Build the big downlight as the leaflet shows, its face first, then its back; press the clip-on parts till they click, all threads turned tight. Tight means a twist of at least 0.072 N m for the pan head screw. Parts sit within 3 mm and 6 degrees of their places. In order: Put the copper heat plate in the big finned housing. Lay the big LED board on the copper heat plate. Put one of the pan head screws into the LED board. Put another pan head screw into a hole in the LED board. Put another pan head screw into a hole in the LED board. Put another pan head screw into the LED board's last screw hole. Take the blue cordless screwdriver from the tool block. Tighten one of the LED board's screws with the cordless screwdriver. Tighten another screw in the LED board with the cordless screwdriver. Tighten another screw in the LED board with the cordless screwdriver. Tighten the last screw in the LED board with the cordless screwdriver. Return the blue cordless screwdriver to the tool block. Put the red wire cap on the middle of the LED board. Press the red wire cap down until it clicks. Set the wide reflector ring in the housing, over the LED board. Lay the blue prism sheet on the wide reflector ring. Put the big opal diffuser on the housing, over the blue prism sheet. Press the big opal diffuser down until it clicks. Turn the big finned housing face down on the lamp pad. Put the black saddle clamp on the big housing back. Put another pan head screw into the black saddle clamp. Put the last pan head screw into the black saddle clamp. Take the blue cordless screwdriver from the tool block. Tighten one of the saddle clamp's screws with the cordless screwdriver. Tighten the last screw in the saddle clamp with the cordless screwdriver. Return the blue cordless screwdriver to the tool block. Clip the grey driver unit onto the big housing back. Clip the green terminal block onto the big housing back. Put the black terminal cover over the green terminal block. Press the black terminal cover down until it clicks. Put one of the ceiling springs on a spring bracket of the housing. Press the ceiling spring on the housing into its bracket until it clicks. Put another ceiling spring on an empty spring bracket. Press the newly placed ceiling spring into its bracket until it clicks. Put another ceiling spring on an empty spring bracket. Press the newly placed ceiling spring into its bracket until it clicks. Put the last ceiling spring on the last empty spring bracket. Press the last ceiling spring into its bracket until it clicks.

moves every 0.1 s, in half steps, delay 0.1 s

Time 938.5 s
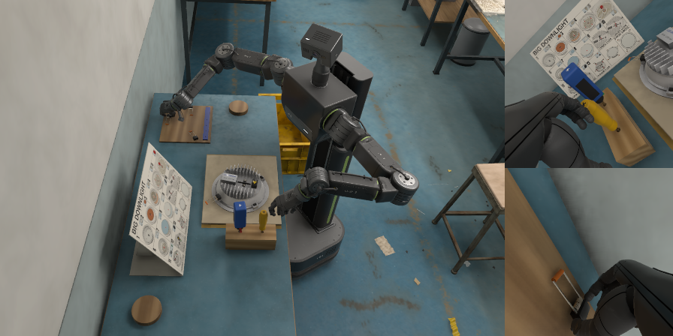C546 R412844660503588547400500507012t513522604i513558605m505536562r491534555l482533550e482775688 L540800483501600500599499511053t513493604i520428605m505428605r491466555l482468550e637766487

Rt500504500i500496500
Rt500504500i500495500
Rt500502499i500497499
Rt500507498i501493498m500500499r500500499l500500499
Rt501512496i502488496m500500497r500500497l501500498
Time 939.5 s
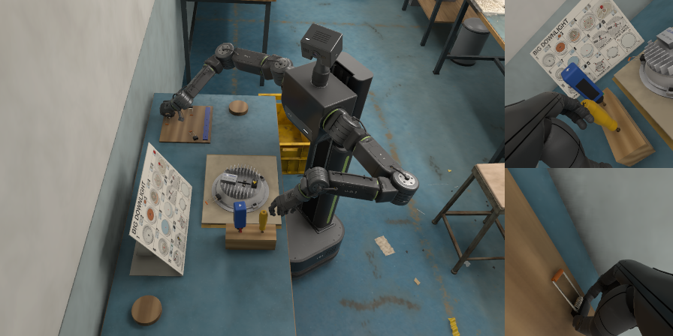C546 R412844660503588547400500507008t513525604i513555605m505536557r492534551l483533546e482775688 L540800483501600500599499511053t513493604i520428605m505428605r491466555l482468550e637766487

hold
Rm500500497r500500498l500500498
hold
R503496500 L501478501
R503492500m500501499r500501498l500501499 L501442501
R501486501 L503428500
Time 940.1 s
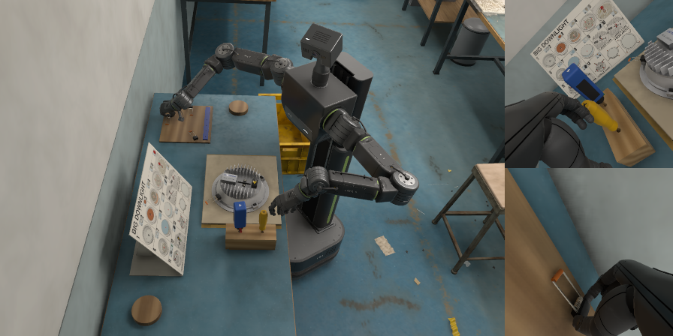C546 R412844659503588547400500507008t513525604i513555605m505537554r492534549l482533544e482775688 L540796483500600500599500511053t513493604i520428605m505428605r491466555l482468550e636765487

R501480501 L501446501
R508474483500498500500
R523472449500494500500e490492487 L501492501
R537470415500490500500e483492477
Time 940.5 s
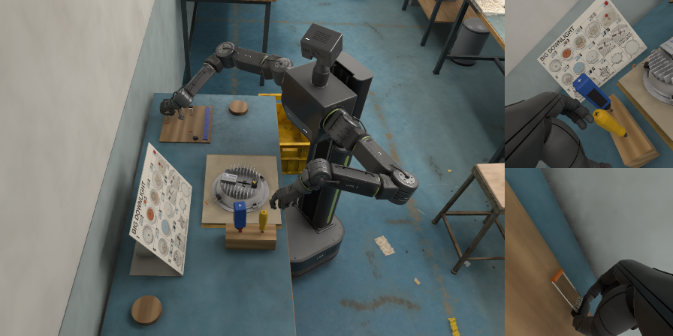C546 R413841657503588547400500506008t513525604i513555605m505537553r492535548l482534544e482774688 L539790483500600500599500511053t513493604i520428605m505428605r491466555l482468550e635764486

R545468390500486500500e472482460
R549468377500482500500e460456444
R552466374500482500500e453430428
R552464377501482499500e455416412 Le500500500
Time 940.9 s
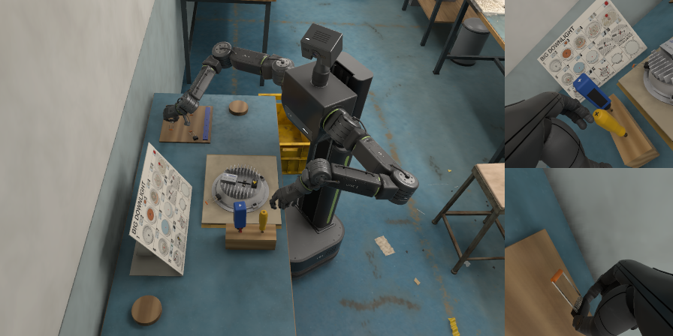C546 R420836637498589546400500496008t513525604i513555605m505537553r492535548l482534544e477768680 L540790483501600500599499511053t513493604i520428605m505428605r491466555l482468550e635764486

R552464380501484499500e460416407
R551464378501484499500e467422400
R552464377500484500500e474430393
R552464374500484500500e481438388
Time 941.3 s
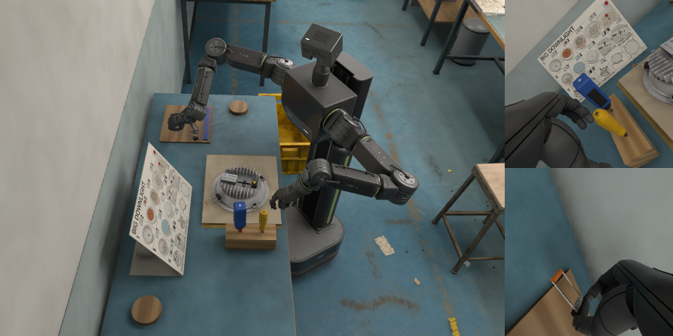C546 R429830616493588547401500486008t513525604i513555605m505537553r492535548l482534544e471755664 L540790483501600500599499511053t513493604i520428605m505428605r491466555l482468550e635764486

R552464374500482500500e488448387
R552466374499482499500e497452387
R554466375499482499500e508444378
R554466375499482499500e520440373
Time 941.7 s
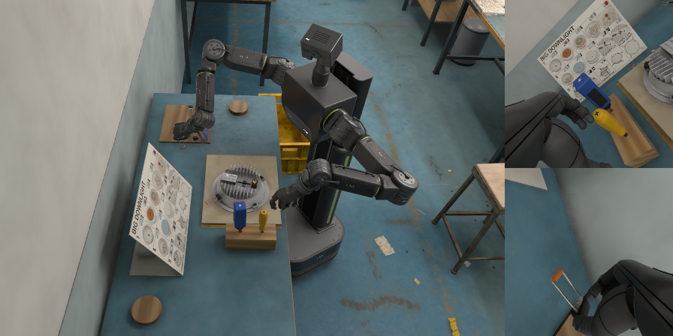C546 R437824594489588546403500476008t513525604i513555605m505537553r492535548l482534544e469746645 L540790483501600500599499511053t513493604i520428605m505428605r491466555l482468550e635764486

R552466377500482500500t502513496m500500499r500501499l500501499e531438373
R551468381500484500500e535452383
R545470390500484500500e534470401
R538474408499488499500e527488425
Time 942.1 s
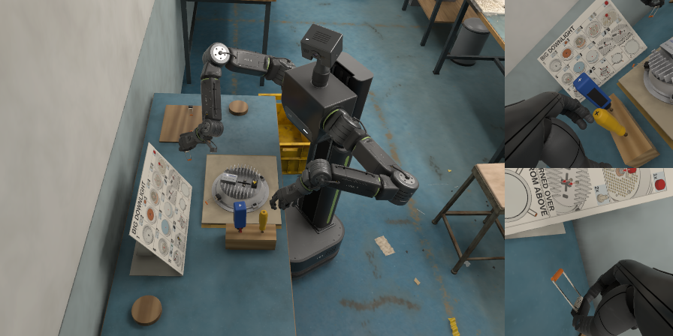C546 R445819573484588545406500467008t513525604i513555605m505537553r492536547l482535543e475737625 L540790483500600500599499511053t513493604i520428605m505428605r491466555l482468550e635764486

R530480431499490499500
R520486458
hold
R506496494499498501500
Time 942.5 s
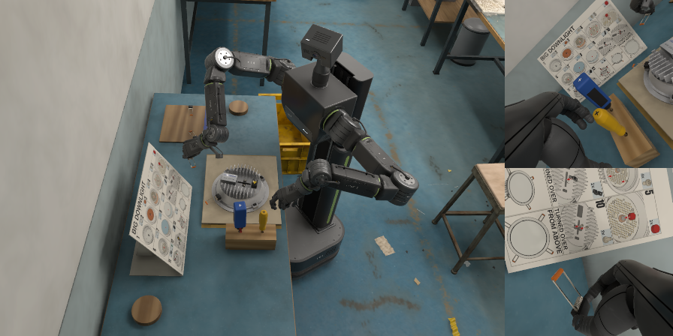C546 R449816563483588544407501463008t513525604i513555605m505537552r492536547l482535543e477736618 L540790483500600500599500511053t513493604i520428605m505428605r491466555l482468550e635764486

R501498501
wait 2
R500500503
hold
R499500504
L500498506
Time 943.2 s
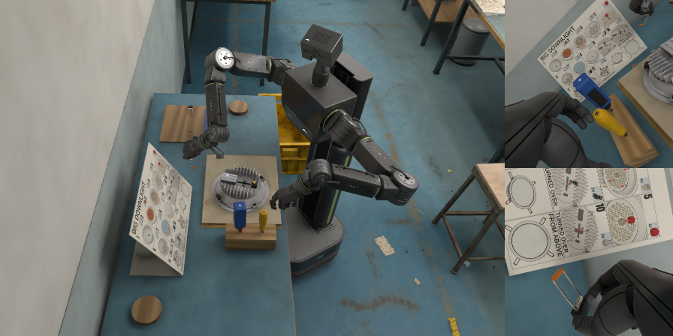C546 R449816563482588544407500463008t513525604i513555605m505537552r492536547l482535543e477736618 L540790483500600500599500511053t513493604i520428605m505428605r491466555l482468550e635764486

hold
hold
L500498503
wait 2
B497502500
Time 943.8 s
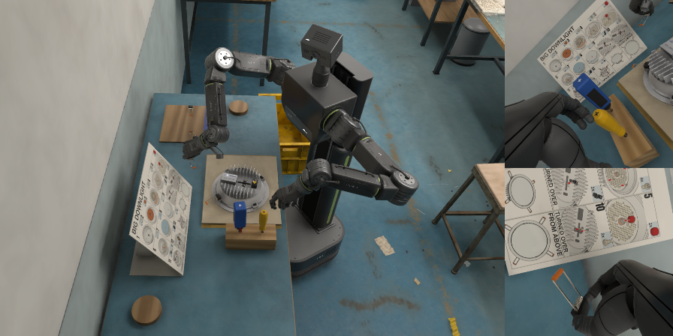C546 R449816563482588544407500463008t513525604i513555605m505537552r492536547l482535543e477736618 L539790483500600500599500511053t513493604i520428605m505428605r491466555l482468550e635764486

B489507500
B477514500
B466521500
B457526500
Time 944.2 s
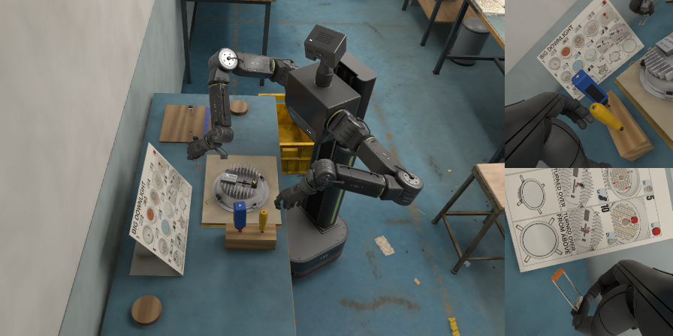C546 R458817564482588544407500463008t513525604i513555605m505537552r492536547l482535543e488736618 L549790483501600500599499511053t513493604i520428605m505428605r491466555l482468550e646764486

B451530500
R501500501 B448532500
B449531500
B453528500
